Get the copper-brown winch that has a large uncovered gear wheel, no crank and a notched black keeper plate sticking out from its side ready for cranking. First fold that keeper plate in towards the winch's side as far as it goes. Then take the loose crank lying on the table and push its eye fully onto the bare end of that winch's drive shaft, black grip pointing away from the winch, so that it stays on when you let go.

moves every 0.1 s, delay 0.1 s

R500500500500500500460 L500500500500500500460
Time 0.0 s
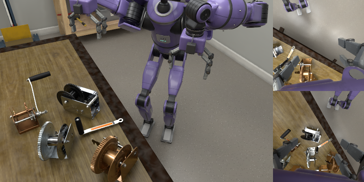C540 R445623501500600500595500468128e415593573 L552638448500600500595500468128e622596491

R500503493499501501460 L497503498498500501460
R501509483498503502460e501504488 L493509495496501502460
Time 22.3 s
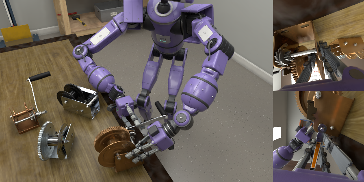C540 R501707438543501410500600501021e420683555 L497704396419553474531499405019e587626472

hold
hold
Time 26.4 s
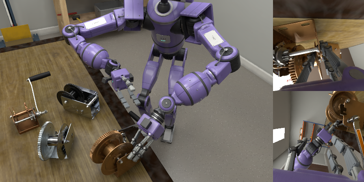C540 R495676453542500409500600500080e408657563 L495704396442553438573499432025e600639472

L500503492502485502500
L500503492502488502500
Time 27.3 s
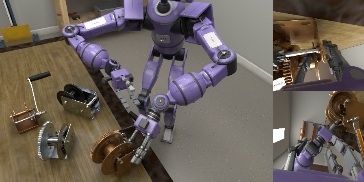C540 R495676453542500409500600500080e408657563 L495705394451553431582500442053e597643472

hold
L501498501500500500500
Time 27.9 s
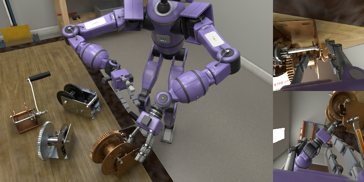C540 R495676453542500409500600500080e408657563 L499701398449553432580500440060e601641472

L522477520500506500500
L522473520500505500500
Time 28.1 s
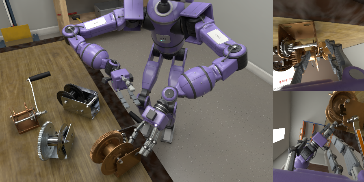C540 R495676453542500409500600500080e408657563 L503696402446553435577500436060e608637474

L522469520
L521468518
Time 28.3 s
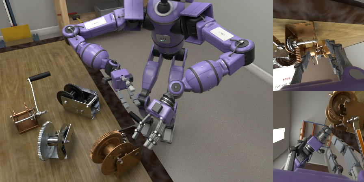C540 R495676453542500409500600500080e408657563 L508690406444553436575500434060e615632477

L516474514
L511482510
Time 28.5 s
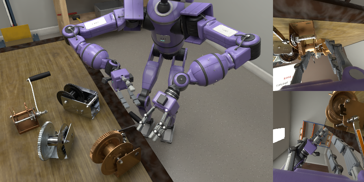C540 R495676453542500409500600500080e408657563 L513683410444553436575500434060e621628480

L506490505
hold
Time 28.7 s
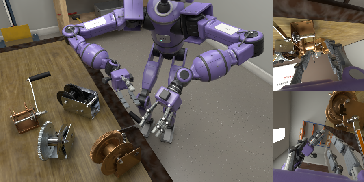C540 R495676453542500409500600500080e408657563 L515680412444553436575500434060e624625482

hold
hold
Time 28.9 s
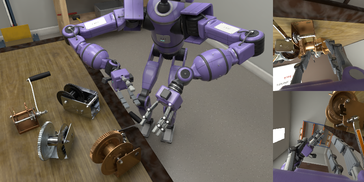C540 R495676453542500409500600500080e408657563 L515680412444553436575500434060e625624482

hold
hold
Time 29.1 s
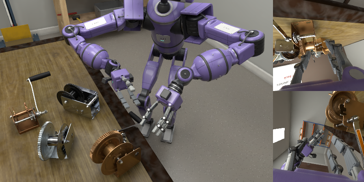C540 R495676453542500409500600500080e408657563 L515680412444553437575500434060e625624482

hold
hold
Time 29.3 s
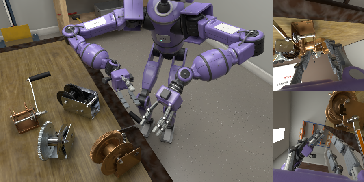C540 R495676453542500409500600500080e408657563 L515680412444553437575500434060e625624482

hold
hold
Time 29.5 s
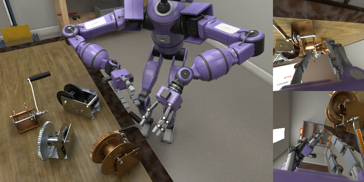C540 R495676453542500409500600500080e408657563 L515680412444553437575500434060e625624482

done
